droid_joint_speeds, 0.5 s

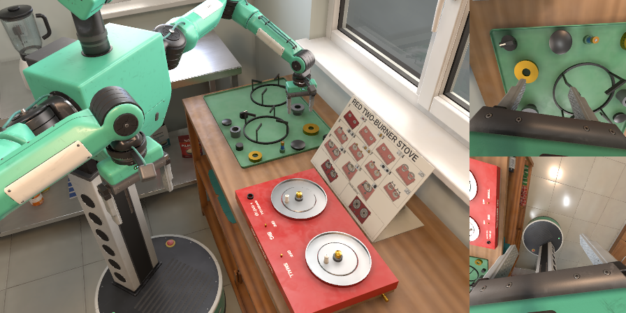R joints 117 65 -88 123 -65 106 -101, 421 -300 483, -1 0 -100, -30 -95 0, 110. L joints 61 94 -86 104 85 -65 -43, 399 604 136, 0 0 -100, -82 -58 0, 76. Torso joints 757. Base. Camera 876 -677 1055, -40 65 -65, 87 49 -6

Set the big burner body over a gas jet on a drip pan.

[0.00, 0.00, 0.00, -0.01, 0.00, 0.00, 0.00, 0.00, 0.08, 0.17, -0.21, -0.43, 0.30, 0.13, -0.69, 0.31, -0.003, 0.000, 0.000, 0.000]
